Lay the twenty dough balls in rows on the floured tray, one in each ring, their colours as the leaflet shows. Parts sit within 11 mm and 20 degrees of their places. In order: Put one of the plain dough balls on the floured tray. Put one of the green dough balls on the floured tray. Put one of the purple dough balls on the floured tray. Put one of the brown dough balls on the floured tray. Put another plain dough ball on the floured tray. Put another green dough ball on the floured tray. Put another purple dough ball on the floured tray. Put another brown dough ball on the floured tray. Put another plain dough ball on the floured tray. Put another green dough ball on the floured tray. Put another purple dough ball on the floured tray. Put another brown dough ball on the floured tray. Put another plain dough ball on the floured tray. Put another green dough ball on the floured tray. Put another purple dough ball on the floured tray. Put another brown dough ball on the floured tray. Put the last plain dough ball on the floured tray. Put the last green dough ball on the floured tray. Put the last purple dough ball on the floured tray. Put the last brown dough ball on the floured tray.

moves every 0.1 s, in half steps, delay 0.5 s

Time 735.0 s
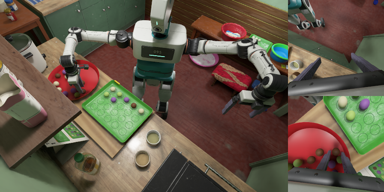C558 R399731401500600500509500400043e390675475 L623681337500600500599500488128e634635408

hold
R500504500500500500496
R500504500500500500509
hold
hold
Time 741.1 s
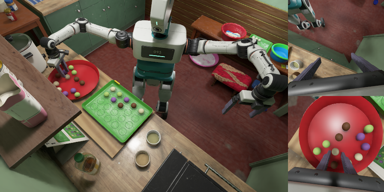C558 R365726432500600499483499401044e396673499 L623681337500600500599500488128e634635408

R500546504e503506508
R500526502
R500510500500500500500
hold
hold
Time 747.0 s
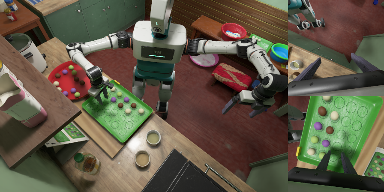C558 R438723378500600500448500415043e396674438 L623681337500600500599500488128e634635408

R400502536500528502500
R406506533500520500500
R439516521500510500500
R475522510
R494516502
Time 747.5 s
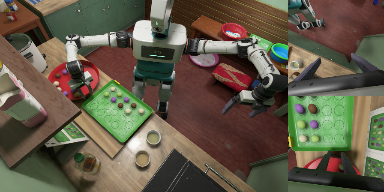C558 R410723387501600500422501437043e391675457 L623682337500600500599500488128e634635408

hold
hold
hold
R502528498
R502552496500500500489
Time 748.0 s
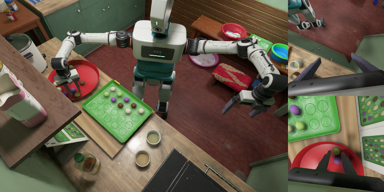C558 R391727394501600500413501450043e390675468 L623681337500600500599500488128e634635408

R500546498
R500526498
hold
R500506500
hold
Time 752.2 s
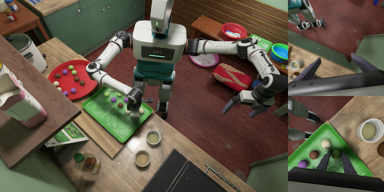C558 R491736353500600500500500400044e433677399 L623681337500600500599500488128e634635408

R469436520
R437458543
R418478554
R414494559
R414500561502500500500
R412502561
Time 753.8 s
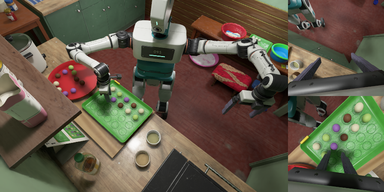C558 R446723384500600499500499400044e396674437 L623681337500600500599500488128e634635408

R412500559
R414500559
R414500559
R414500559
R414500559e517504563
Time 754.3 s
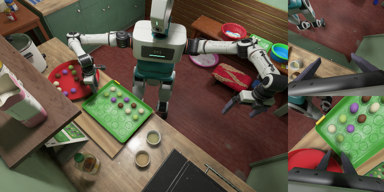C558 R422723400500600500500500400044e390675465 L623681337500600500599500488128e634635408

R414498559e516506553
R414500561e518502547
R412500561e517492539
R414502559e514488531
R414500557e512488523
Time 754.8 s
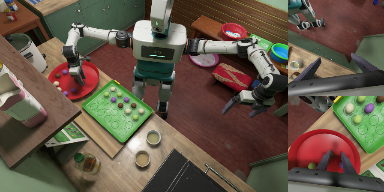C558 R398723416501600500500500400044e392674489 L623681337500600500599500488128e634635408

R412502559e509490517
R418506556e507496514
R447516536e502500506
R477522514
R494514502
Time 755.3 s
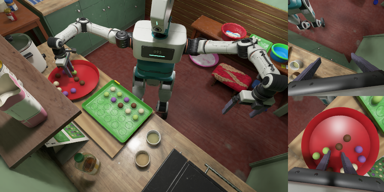C558 R374723432501600500500500400044e397674501 L623681337500600500599500488128e634635408

R500504500
hold
hold
R502528500
R502554502500500500489
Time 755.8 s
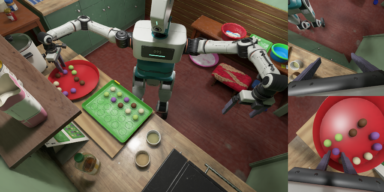C558 R357726444501600500500500400044e398673504 L623681337500600500599500488128e634635408

R502546502
R500526500
hold
R500502500
hold
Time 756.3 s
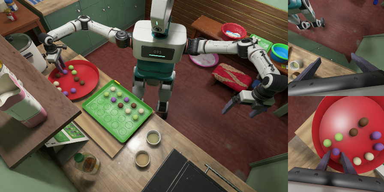C558 R357729444500600500500500400044e399673505 L623681337500600500599500488128e634635408

hold
hold
hold
R500466500
R506432496e495504492
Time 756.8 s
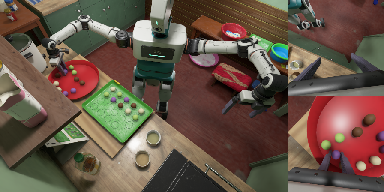C558 R358736444500600500500500400034e399673506 L623681337500600500599500488128e634635408

R532430474e493502486
R562446449e490484479
R579468436
R587488429
R587498429
R587500429
R587500427
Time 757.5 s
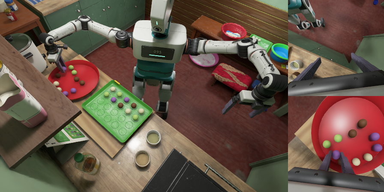C558 R360725441500600499500499400033e399673504 L623681337500600500599500488128e634635408

R589500427
R587500429
R587500429
R587500429
R587502429
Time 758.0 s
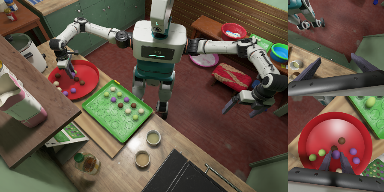C558 R383721423499600500500500400033e394671495 L623681337500600500599500488128e634635408

R587504429e503508402 Le500498500
R585512431
R575534436
R564560447
R540564469
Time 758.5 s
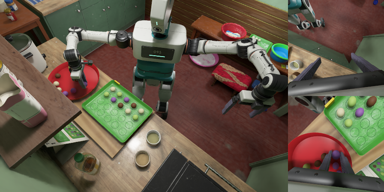C558 R408721403499600500500500400033e390675472 L623681337500600500599500488128e634635408

R515556489498500498510
R502532500
R498510500
hold
hold
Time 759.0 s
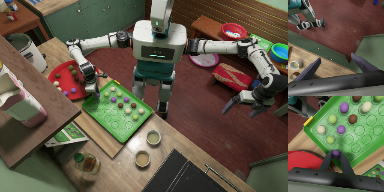C558 R429728386499600501500501400033e393679448 L623682337500600500599500488128e634635408

hold
R500466500
R496434504
R474436524
R449458548
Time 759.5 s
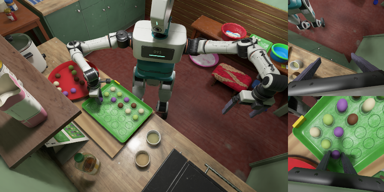C558 R431736384500600500500500400043e393681447 L623681337500600500599500488128e634635408

R436480561
R433492565
R433500565
R433500563
R431500565
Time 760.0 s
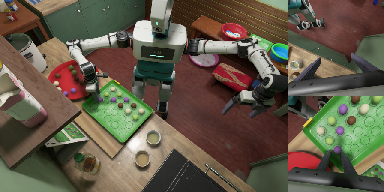C558 R428725388500600500500500400043e392678449 L623682337500600500599500488128e634635408

R431500565
R433504565
R436508561e517496567
R459514539
R481520515
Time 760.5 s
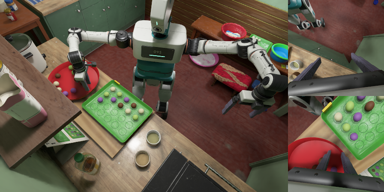C558 R409723405501600499500499400043e390675473 L623681337500600500599500488128e634635408

R494516504
hold
hold
hold
R504528500
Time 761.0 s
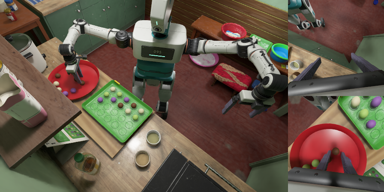C558 R394725420501600499500499400043e394672493 L623681337500600500599500488128e634635408

R506554502500500500489
R502546502
R500524500
R500510500
hold
hold
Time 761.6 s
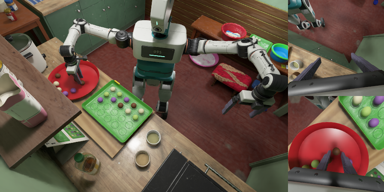C558 R394731420500600500500500400043e394672495 L623681337500600500599500488128e634635408

hold
hold
R500468500
R504434496
R530430472
R556446446
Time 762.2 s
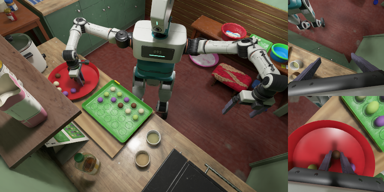C558 R394736420500600500500500400034e394671495 L623681337500600500599500488128e634635408

R573470430
R579488426
R581496426
R579500426500500500500
R579500426
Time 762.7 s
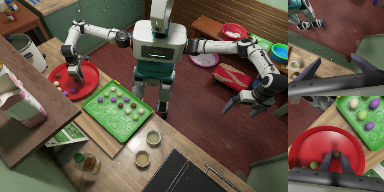C558 R399724416500600499500499400033e393672491 L623681337500600500599500488128e634635408

R581500426e514508393
R581504426e522504398
R577512426e531504401
R569536433
R558560444
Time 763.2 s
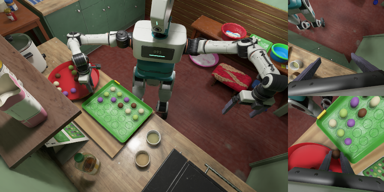C558 R420721396500600500500500400033e390676463 L623681337500600500599500488128e634635408

R536566467
R513556489498500500510
R502532500
hold
R498502500
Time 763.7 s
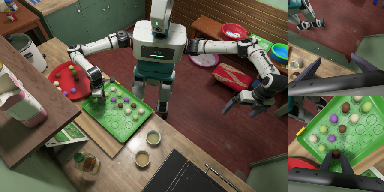C558 R441726377500600501500501400033e397679436 L623681337500600500599500488128e634635408

hold
hold
hold
hold
R500466500
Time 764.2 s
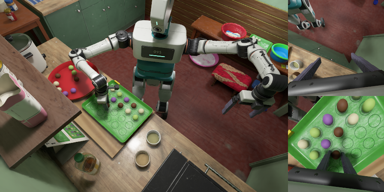C558 R444736374499600500500500400043e399683432 L623681337500600500599500488128e634635408

R494434502
R465436517
R432456531
R411478541
R405494543
R405500543
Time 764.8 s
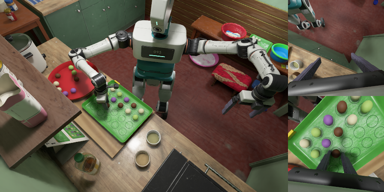C558 R443729374500600500500500400043e399681431 L623681337500600500599500488128e634635408

R405500543
R405500543
R405500543
R405500543
R405500543
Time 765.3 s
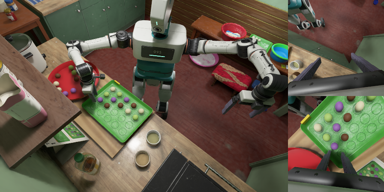C558 R423723383500600500500500400043e393678446 L623681337500600500599500488128e634635408

R405500543
R405500543
R405500543
R405500543
R405500543
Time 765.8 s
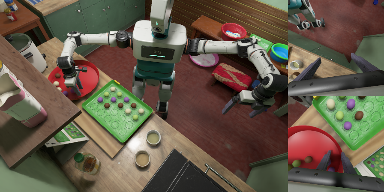C558 R397723395500600500500500400043e390676465 L623681337500600500599500488128e634635408

R405502543
R405504543
R413506541
R444516524
R475522510
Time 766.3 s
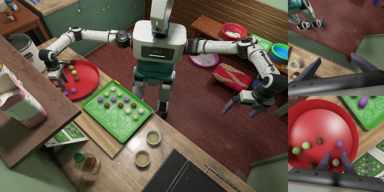C558 R368723408500600500500500400043e390674477 L623681337500600500599500488128e634635408

R492516501
hold
R500500500500500500500
hold
R502500498
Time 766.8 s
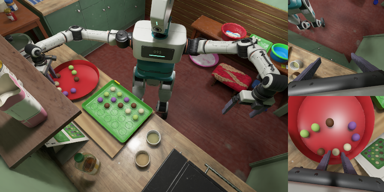C558 R350726416500600500500500400043e390674477 L623681337500600500599500488128e634635408

R502504498
R500528500
R498550502500500500489
R500544500
R500526500
